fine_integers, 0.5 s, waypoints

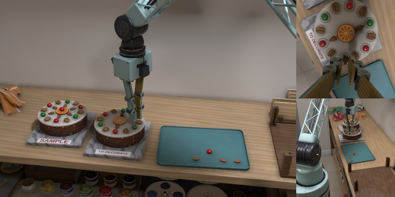R 449 721 134, -1 -2 -100, 85 -53 0, 14. Camera -780 504 883, 87 12 -48, 14 -99 0
44862,72113,13376,27315,15226,-258,1403

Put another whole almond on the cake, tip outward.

45620,74830,12625,27304,15510,-21,1144
